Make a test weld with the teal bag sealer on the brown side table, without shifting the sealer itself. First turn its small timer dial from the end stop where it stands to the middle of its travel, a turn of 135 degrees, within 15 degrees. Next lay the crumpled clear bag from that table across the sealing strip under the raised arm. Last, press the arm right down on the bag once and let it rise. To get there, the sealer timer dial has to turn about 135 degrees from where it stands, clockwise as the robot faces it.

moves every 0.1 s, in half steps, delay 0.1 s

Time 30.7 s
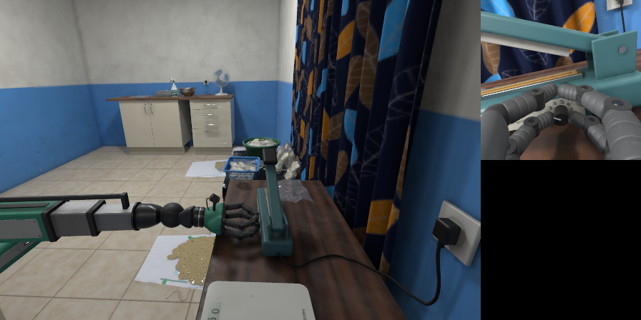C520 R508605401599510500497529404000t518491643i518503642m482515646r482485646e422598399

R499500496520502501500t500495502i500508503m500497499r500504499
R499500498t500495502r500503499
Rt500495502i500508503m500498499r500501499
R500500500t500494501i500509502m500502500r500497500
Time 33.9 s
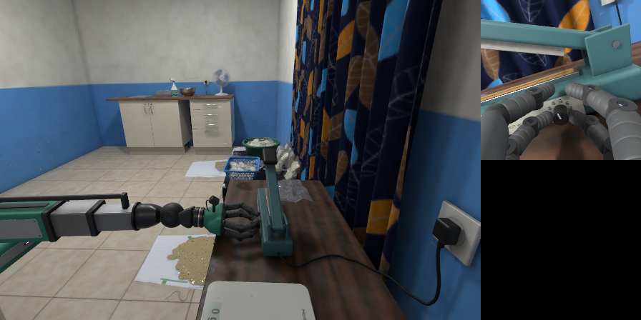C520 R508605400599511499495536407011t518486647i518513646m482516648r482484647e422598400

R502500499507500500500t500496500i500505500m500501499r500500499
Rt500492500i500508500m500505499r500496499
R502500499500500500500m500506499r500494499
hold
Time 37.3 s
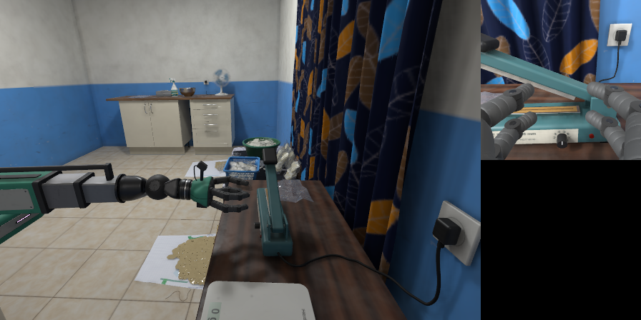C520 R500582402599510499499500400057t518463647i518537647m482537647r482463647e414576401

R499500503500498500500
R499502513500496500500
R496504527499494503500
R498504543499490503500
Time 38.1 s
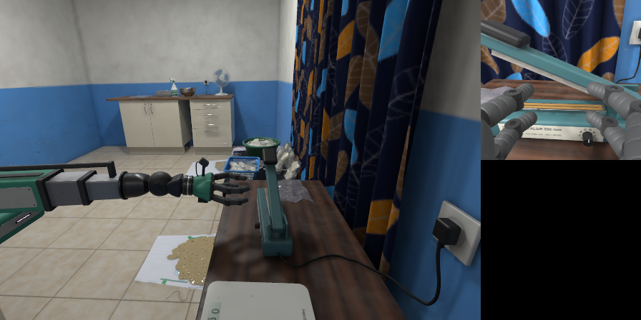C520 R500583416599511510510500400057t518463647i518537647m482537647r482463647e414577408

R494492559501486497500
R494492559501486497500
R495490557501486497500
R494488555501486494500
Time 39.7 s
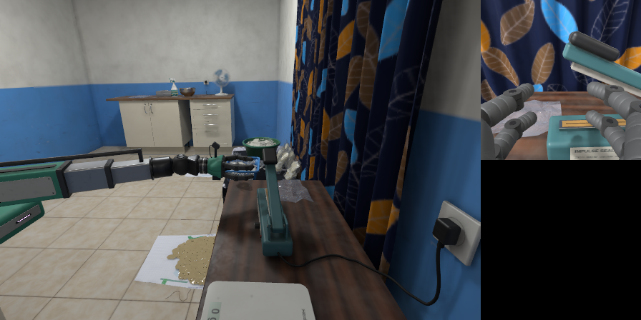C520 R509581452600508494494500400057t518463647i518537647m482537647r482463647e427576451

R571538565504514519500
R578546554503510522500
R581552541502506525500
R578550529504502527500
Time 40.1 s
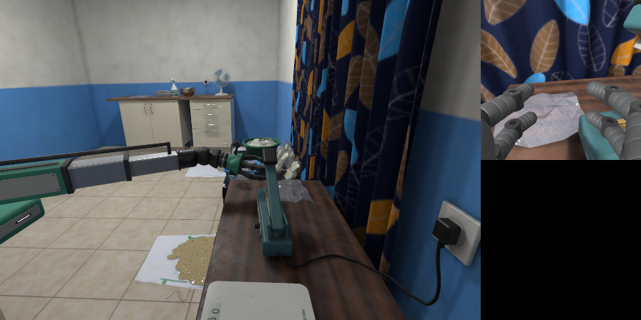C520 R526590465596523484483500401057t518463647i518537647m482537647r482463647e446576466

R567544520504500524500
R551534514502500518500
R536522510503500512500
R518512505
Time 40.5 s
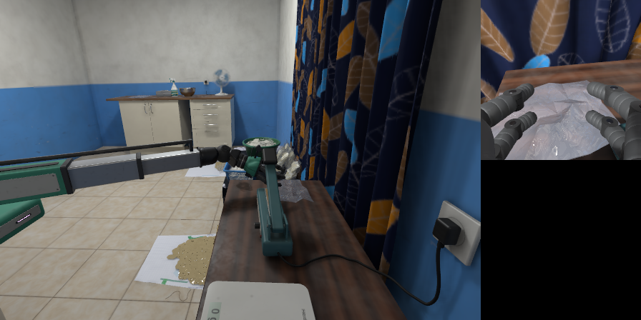C520 R539599470591538484483500402057t518463647i518537647m482537647r482463647e461576470

hold
R499500498
hold
R502502499498500501500
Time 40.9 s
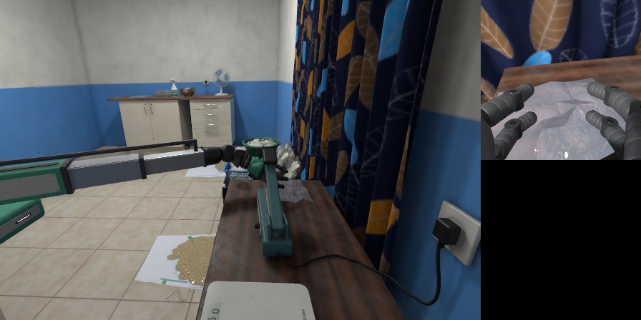C520 R540600470591539484483501401057t518463647i518537647m482537647r482463647e461576470

R504510499499500506500
R506520498501502512500
R505528497503504515500
R505530497504504517500
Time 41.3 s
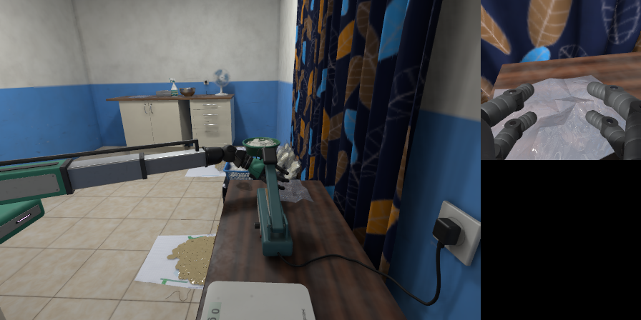C520 R541604469588544483482500402057t518463647i518537647m482537647r482463647e464576470

R506526498503502515500
R503520501501500512500
R500512500500500507500
R500508500501500504500
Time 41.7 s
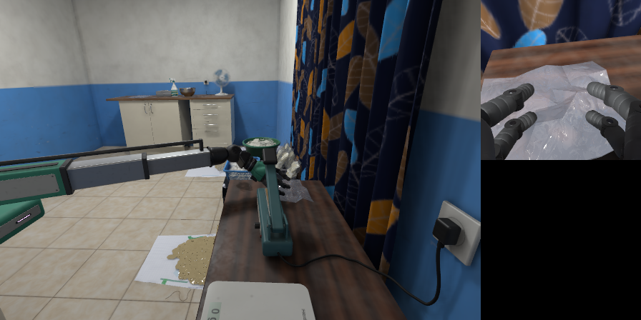C520 R542609469583553483481499402057t518463647i518537647m482537647r482463647e468576470

hold
hold
hold
R502504499501500502500
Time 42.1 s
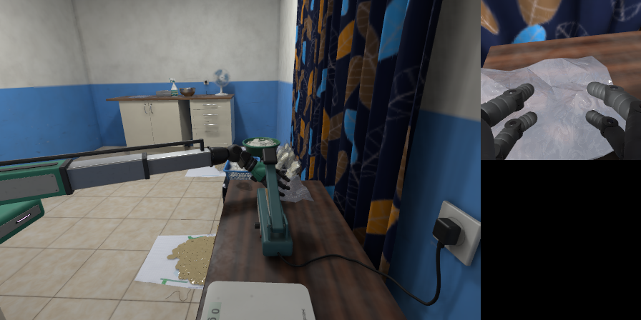C520 R542609469583554483481500402057t518463647i518537647m482537647r482464646e468576470

R502506499t500504500i500496500m500496500r500504500
R503506501501502502500t500505500i500495500m500495500r500505500
Rt500505500i500495500
R501506502t500505500i500495500m500495500r500505500
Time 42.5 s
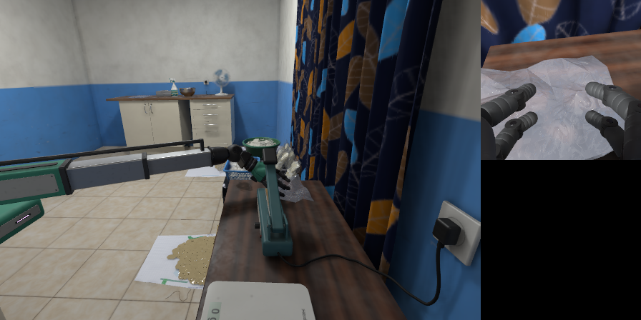C520 R542609469582555483480500402050t518467647i518533647m482537647r482465646e468576470

Rt500505500i500495500
Rt500505500i500495500r500505500
Rt500505500i500495500m500499500
Rt500505500i500495500
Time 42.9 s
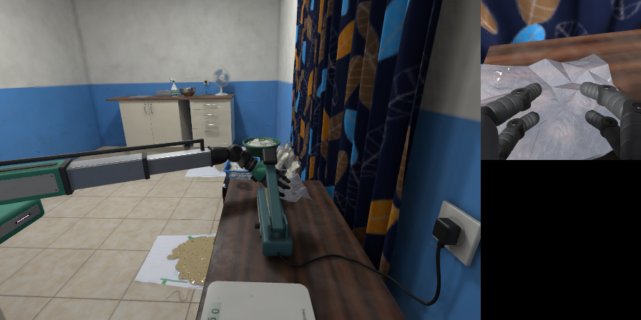C520 R542609469582555483480500402038t518473647i518528647m482536647r482467646e468576470

Rt500505500i500495500m500499500r500505500
Rt500505500i500495500m500499500
Rt500505500i500495500m500499500r500499500
Rt500505500i500495500m500499500
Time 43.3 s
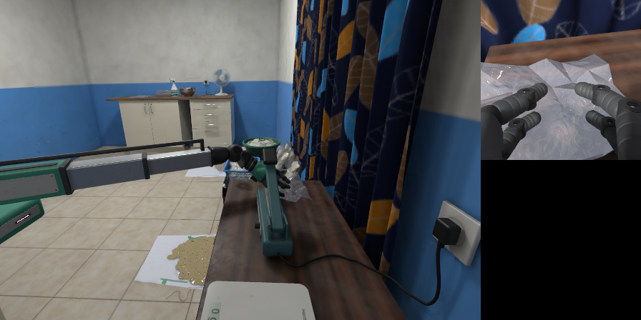C520 R542609469582555484480500402026t518480647i518522647m482537646r482468646e468576470

Rt500505500i500495500m500499500
Rt500505500i500495500m500500501
Rt500505500i500495500r500499501
Rt500505500i500495500
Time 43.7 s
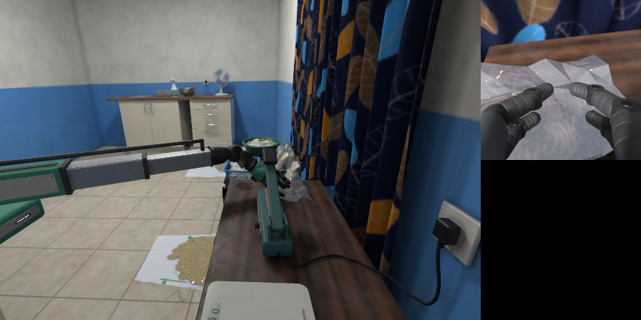C520 R542610469582555483480500402013t518486647i518516647m482537646r482467646e468576470

Rt500505500i500495500
R503506501501500502500t500505500i500495500
Rt500505500i500495500
Rt500505500i500494500
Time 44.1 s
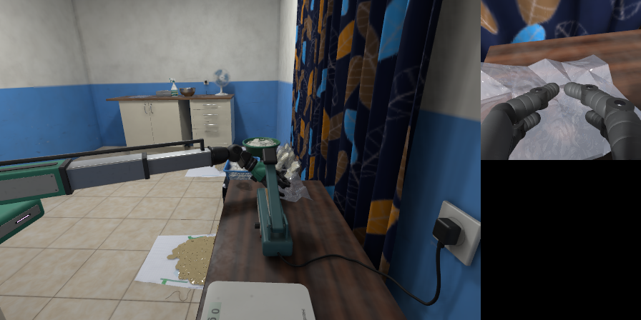C520 R542609469582555484480500402001t518493647i518510647m482537647r482468646e468576470

Rt500506500i500494500
Ri500494499
Rt500505499i500492499
Rt500507497i500491496m500493499r500506500
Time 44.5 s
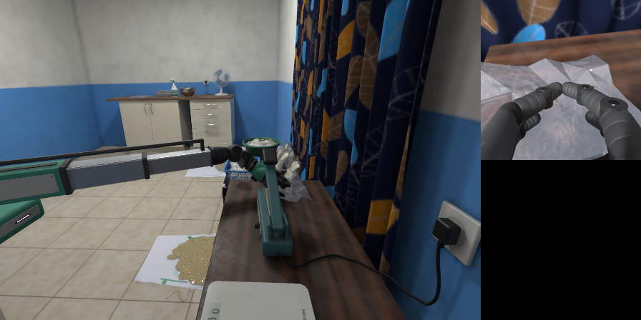C520 R542609469582555483480500402000t518496648i518508649m482537647r482467646e468576470

Rt500514492i500480489m500481496r500518496
Rt500523486i500468480m500468491r500530490
Rt500527483i500462474m500464487r500534487
Ri500461474m500474490r500524490
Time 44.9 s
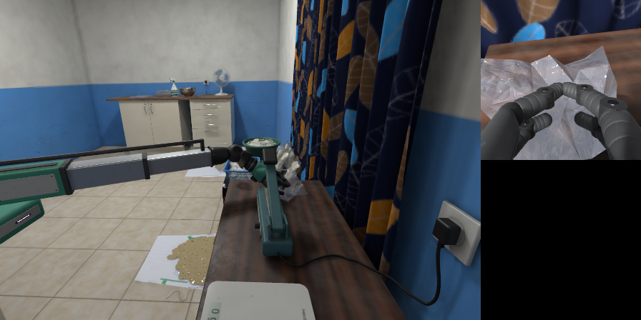C520 R542610469582555484480500402000t518498647i518507648m482511640r482493639e468576470

R500498500i500459474m500487496r500512496
Ri500459473
Rm500487495r500512495
R501494502499500496500m500487494
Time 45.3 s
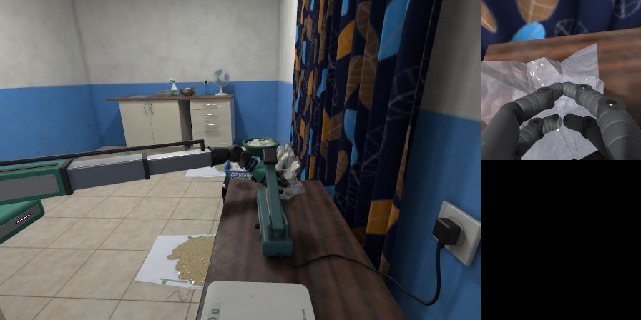C520 R542610469582555484480500402000t518498647i518507648m482510641r482494640e468576470

R499484503499502491500r500513494
R496474505497504485500
R495464506495506482500m500486494
R492454506493514476500m500486493
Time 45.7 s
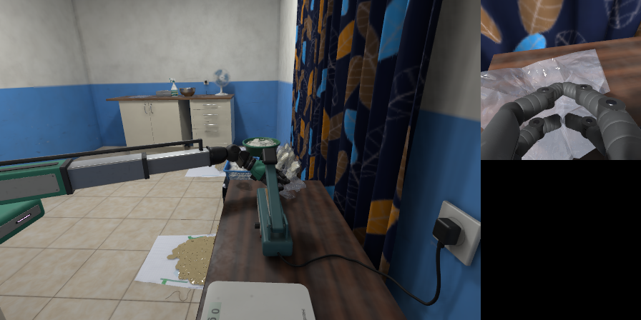C520 R541606470586548481478500402000t518498647i518507648m482510641r482494640e466576471

R486448505494522473500
R483450507492526474500
R483452507490528478500
R482458505491532480500
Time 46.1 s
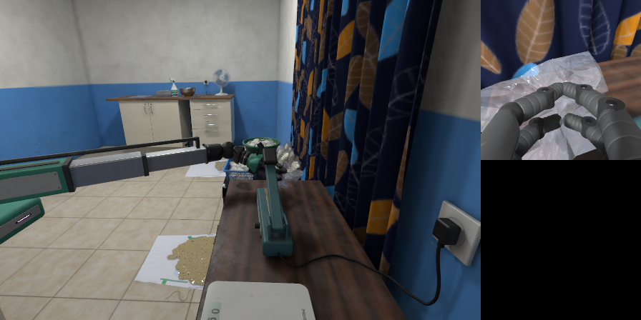C520 R538594470588528462460500408000t518498647i518507648m482510641r482494640e461576483

R481464504492534484500
R482472502492536488500
R481478504494536492500
R481484501495538493500
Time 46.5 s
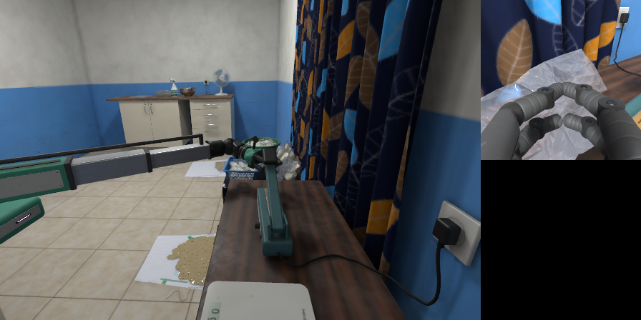C520 R533587471577517438437500422000t518498647i518507648m482509641r482494640e464576496

R482490498496538498500
R483492500496538498500
R482492498496538498500
R483494497497538499500
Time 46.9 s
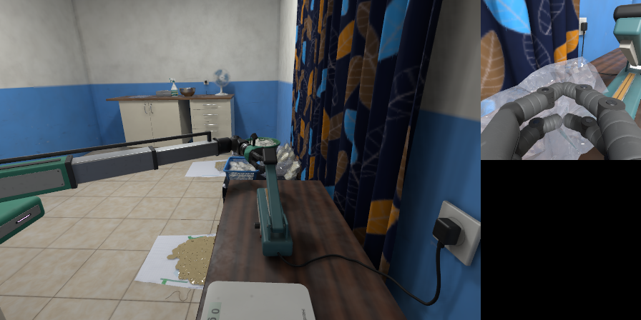C520 R529585470557514419418500443000t518498647i518507648m482509641r482494640e472576507

R483494497497538499500
R484494498497534499500
R487494499497528499500
R490494500497520499500
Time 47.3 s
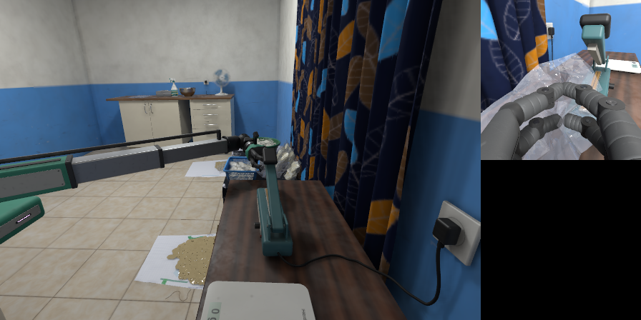C520 R524584469535512407406500465000t518498647i518507648m482509641r482494640e482576513

R494496499499514498500
R497498499500508500500
hold
hold
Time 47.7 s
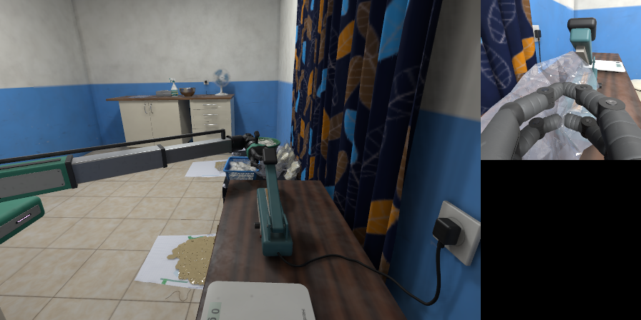C520 R523583469528511405404499471000t518498647i518507648m482509641r482494640e484576515

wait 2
R499502484502504499500
R498504465503506501500
R498506443503510501500
R497508432504512499500
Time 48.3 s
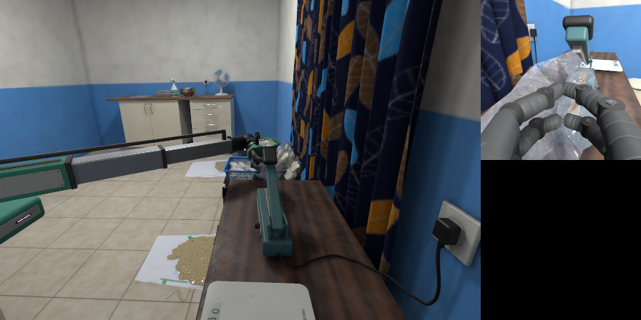C520 R523584461524512404403500476000t518498647i518507648m482509641r482494640e486576509

R497510427506514501500
R497512427506514501500
R499516428508512502500
R499520431510512500500
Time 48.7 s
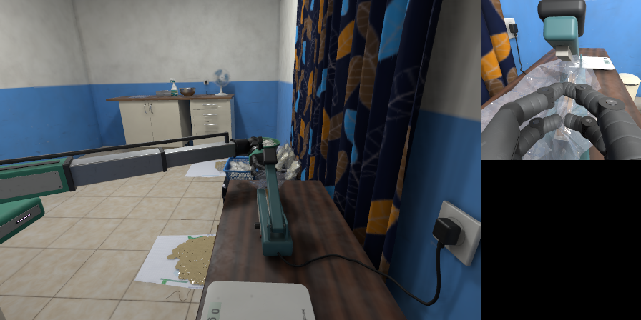C520 R522586447515516402401500485000t518498647i518507648m482509641r482494640e489576498

R499518442510510500500
R501516456508508502500
R502516467508504502500
R500516476508502502500
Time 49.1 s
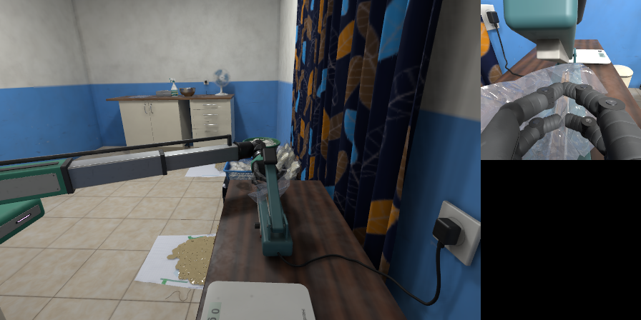C520 R522591435508524403400500492000t518498647i518507648m482509641r482494640e493576485

R499512484
R500508490504500499500
hold
hold
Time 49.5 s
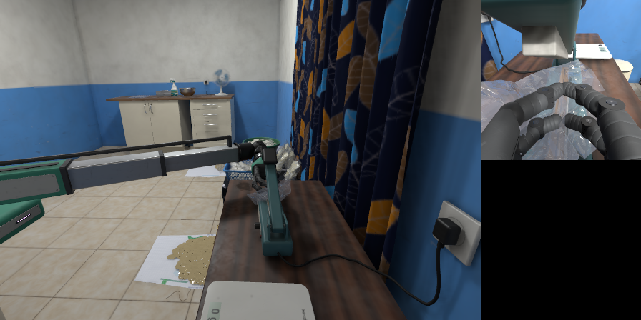C520 R521593432508527404400501492000t518498647i518507648m482509641r482494640e493576482

hold
Ri500462475m500487494r500512494
Rt500515490i500473483m500493498r500506498
Rt500496498i500496495m500503503r500495504
Rt500484499i500511498m500509505r500487506
Rt500485500i500514500m500511505r500486506
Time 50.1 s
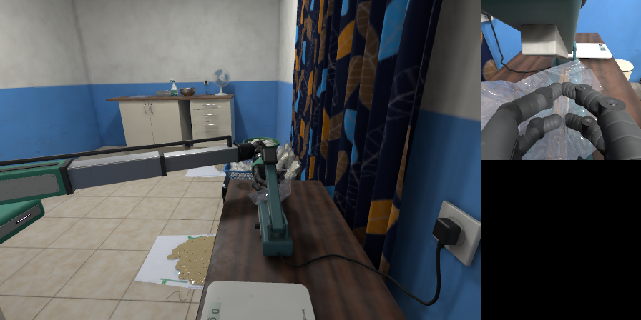C520 R521593432508527404400501492000t518493646i518506646m482511643r482492642e493576482

Rm500507503r500491503
hold
Ri500502500
hold
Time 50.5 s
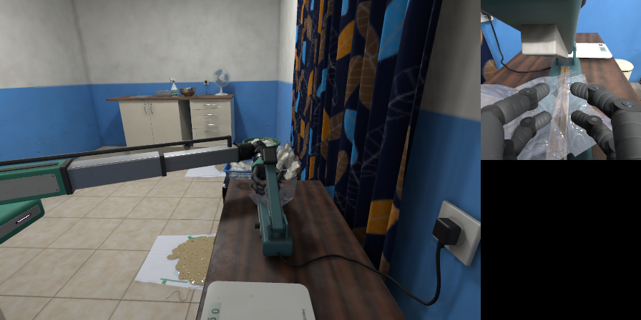C520 R521593432508527404400501492023t518480647i518519647m482519647r482480647e493576482

hold
R497500499
hold
R494502499501500502500
R493502500
R493500500
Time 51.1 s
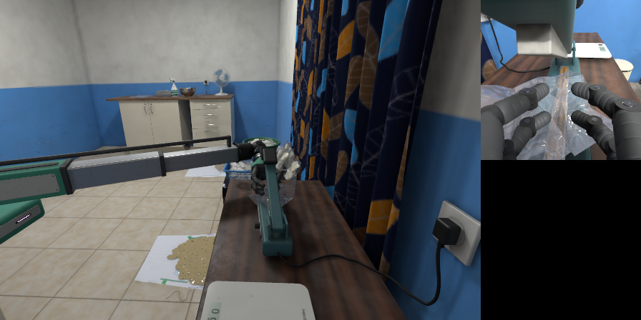C520 R521593432508527404400500492023t518480647i518519647m482519647r482480647e492576482

R496500501
hold
R498500501
hold
hold
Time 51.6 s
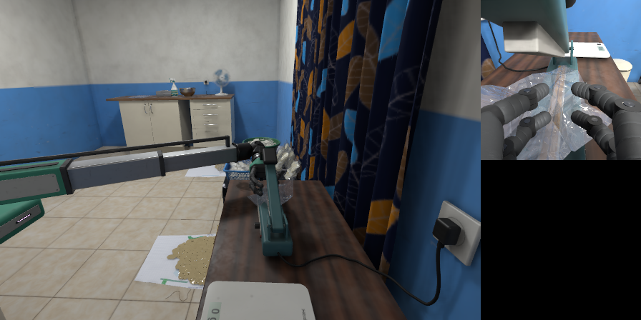C520 R520593432508527404400500492023t518480647i518519647m482519647r482480647e492576482

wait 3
R499492503496500501500
R500484507493500500500
R501486512492500498500
R500488514494500499500
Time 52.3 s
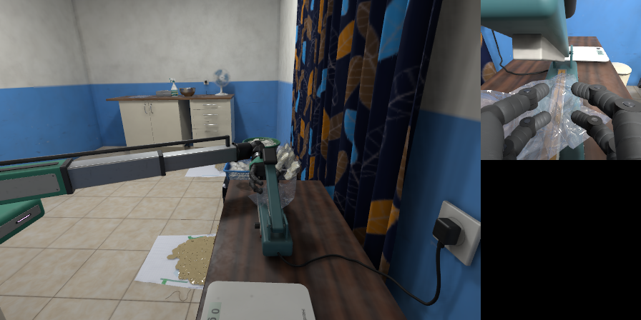C520 R520591434508523403400500492023t518480647i518519647m482519647r482480647e492576484

R499488520494500499500
R500486524493500500500
R501484533493500500500
R500484543492500498500
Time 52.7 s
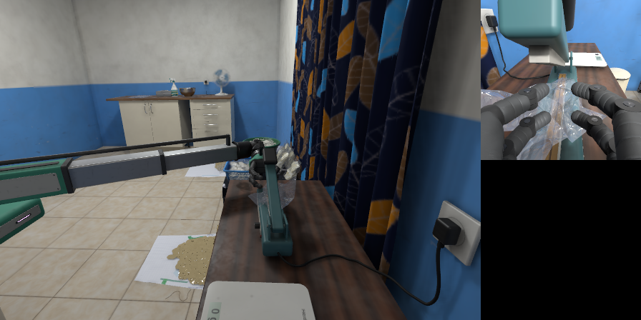C520 R520588439508518402400500492023t518480647i518519647m482519647r482480647e492576489

R499482549492500498500
R502482549492500498500
R506482552490494500500
R510482554490490500500
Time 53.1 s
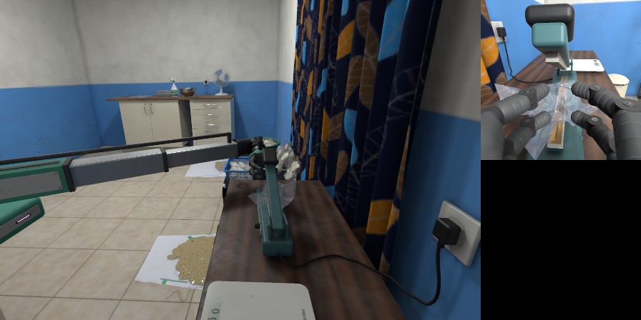C520 R520584451510512401400500490023t518480647i518519647m482519647r482480647e492576500

R510486544493492500500
R509490530494494499500
R504494517
hold
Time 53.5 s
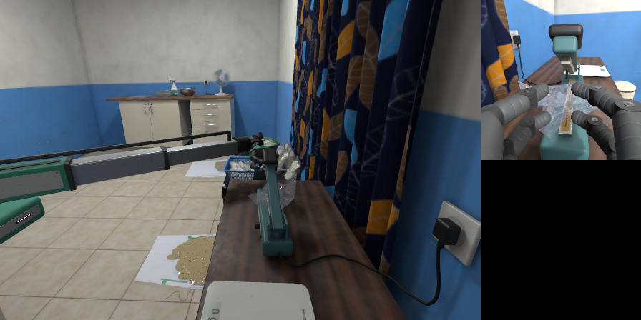C520 R522581458515508401401500485023t518480647i518519647m482519647r482480647e491576506

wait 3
R500500500
R500494500e500494500
R500482500e500482500
R500468500e500468500
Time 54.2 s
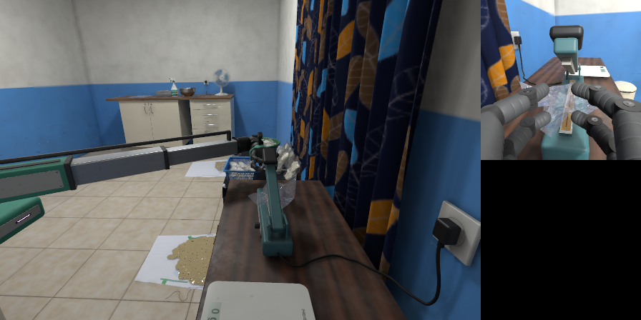C520 R522580458515508401401500485023t518480647i518519647m482519647r482480647e491575507

R500458500e500460500
R500448500e500456500
R500444500e498456501
R500446500e498456501
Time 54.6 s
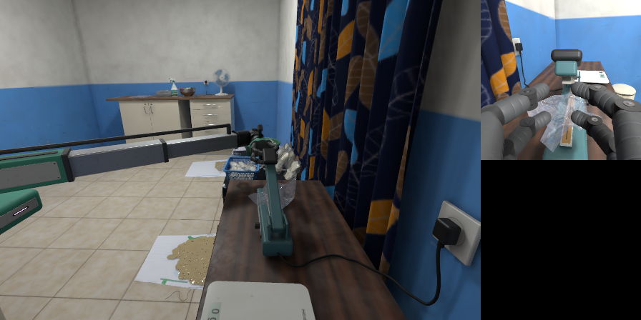C520 R522570458515507401401500485023t518480647i518519647m482519647r482480647e491565507

R500452500e500458500
R500452500e499458498
R500454500e499458498
R500452500e499458498
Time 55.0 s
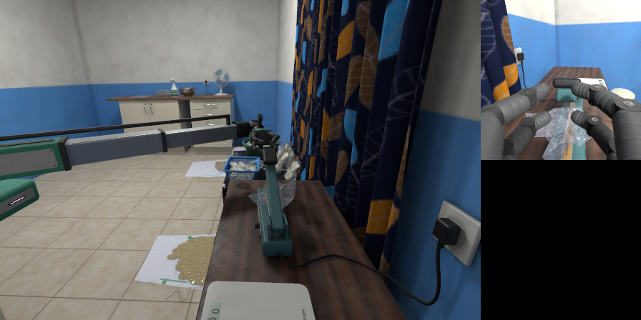C520 R522560458515506401401500485023t518480647i518519647m482519647r482480647e491555507

R500452500e499458498
R500452500e499458498
R500452500e499456498
R500452500e499456498
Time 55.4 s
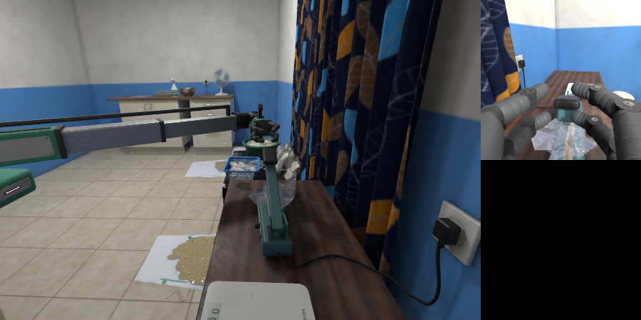C520 R522550458514506401401500485023t518480647i518519647m482519647r482480647e491545507

R500454500e499456498
R500464500e499458498
R500476500e499470498
hold
